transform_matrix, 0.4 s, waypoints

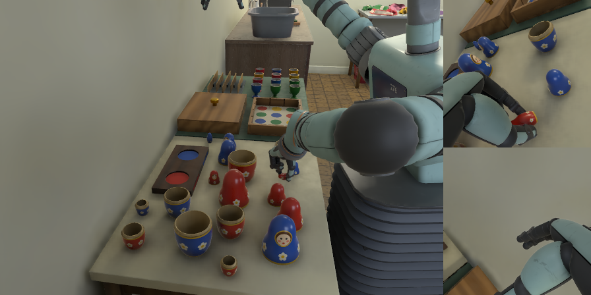R 534 -224 404, 0 0 -100, 100 0 0, 81, tips 13 -10 103, 18 89 104, 3 90 105. L 381 49 28, -17 -6 -98, -59 81 5, 7, tips 13 -25 105, 13 -51 106, 5 -37 60. Base. Camera 531 755 508, 1 -87 -49, -100 -1 -1
right matrix: 0.001 1.000 0.001 0.534 1.000 -0.001 0.001 -0.224 0.001 0.001 -1.000 0.404; gripper: 0.081; thumb: 0.013 -0.010 0.103; index: 0.018 0.089 0.104; middle: 0.003 0.090 0.105
left matrix: -0.792 -0.586 -0.169 0.381 -0.585 0.809 -0.061 0.049 0.173 0.051 -0.984 0.028; gripper: 0.007; thumb: 0.013 -0.025 0.105; index: 0.013 -0.051 0.106; middle: 0.005 -0.037 0.060
base: 0.000 0.000 0.000

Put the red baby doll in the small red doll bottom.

right matrix: 0.001 1.000 0.002 0.533 1.000 -0.001 0.001 -0.225 0.001 0.002 -1.000 0.404
left matrix: -0.764 -0.642 0.057 0.387 -0.633 0.764 0.123 0.050 -0.123 0.058 -0.991 0.028; gripper: 0.000; thumb: 0.013 -0.028 0.104; index: 0.014 -0.048 0.105
